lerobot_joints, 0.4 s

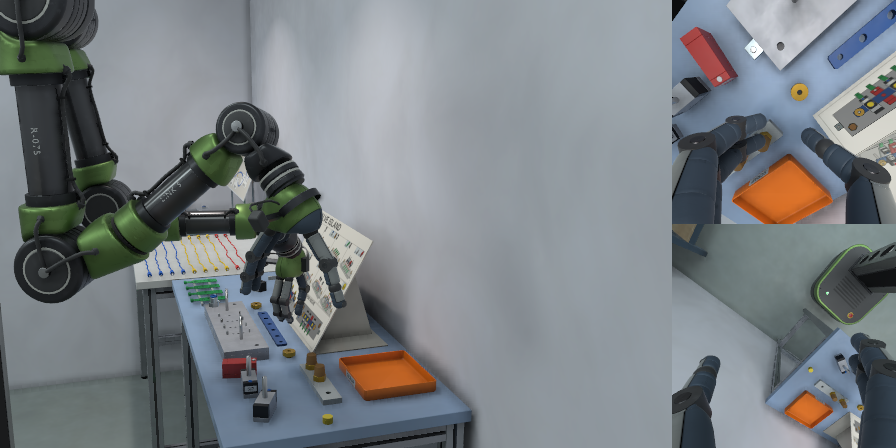R joints 19 -6 137 -17 -94 -160, 400 -361 1147, 0 0 -100, -70 71 0, 126, tips 0 -75 146, 12 74 147, -12 74 147. L joints -12 4 86 -35 -69 -118, 526 188 921, -1 1 -100, 72 70 0, 35, tips 0 26 145, 12 -26 146, -12 -26 147. Torso joints 812. Base. Camera 175 -1329 1453, 28 94 -21, 96 -29 0
{"right_j1.pos": 18.5, "right_j2.pos": -5.9, "right_j3.pos": 136.5, "right_j4.pos": -16.8, "right_j5.pos": -93.6, "right_j6.pos": -160.0, "right_grip.pos": 100, "right_thumb_x.pos": 0.0, "right_thumb_y.pos": -74.9, "right_thumb_z.pos": 145.6, "right_index_x.pos": 11.5, "right_index_y.pos": 73.7, "right_index_z.pos": 146.7, "right_middle_x.pos": -11.5, "right_middle_y.pos": 73.7, "right_middle_z.pos": 146.7, "left_j1.pos": -11.8, "left_j2.pos": 3.7, "left_j3.pos": 86.4, "left_j4.pos": -35.0, "left_j5.pos": -69.4, "left_j6.pos": -117.5, "left_grip.pos": 28, "left_thumb_x.pos": 0.0, "left_thumb_y.pos": 26.2, "left_thumb_z.pos": 145.2, "left_index_x.pos": 11.5, "left_index_y.pos": -25.7, "left_index_z.pos": 146.2, "left_middle_x.pos": -11.5, "left_middle_y.pos": -25.8, "left_middle_z.pos": 146.7, "t1.pos": 811.7, "forward.pos": 0.0, "left.pos": 0.0, "turn_left.pos": 0.0}

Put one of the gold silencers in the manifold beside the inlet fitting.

{"right_j1.pos": 18.6, "right_j2.pos": -6.0, "right_j3.pos": 136.6, "right_j4.pos": -16.6, "right_j5.pos": -93.5, "right_j6.pos": -160.0, "right_grip.pos": 100, "right_thumb_x.pos": 0.0, "right_thumb_y.pos": -74.8, "right_thumb_z.pos": 145.6, "right_index_x.pos": 11.5, "right_index_y.pos": 73.6, "right_index_z.pos": 146.8, "right_middle_x.pos": -11.5, "right_middle_y.pos": 73.6, "right_middle_z.pos": 146.8, "left_j1.pos": -15.7, "left_j2.pos": 6.1, "left_j3.pos": 79.8, "left_j4.pos": -22.6, "left_j5.pos": -51.5, "left_j6.pos": -142.4, "left_grip.pos": 28, "left_thumb_x.pos": 0.0, "left_thumb_y.pos": 26.4, "left_thumb_z.pos": 145.2, "left_index_x.pos": 11.5, "left_index_y.pos": -25.8, "left_index_z.pos": 146.1, "left_middle_x.pos": -11.5, "left_middle_y.pos": -26.2, "left_middle_z.pos": 146.6, "t1.pos": 811.6, "forward.pos": 0.0, "left.pos": -0.1, "turn_left.pos": 0.0}
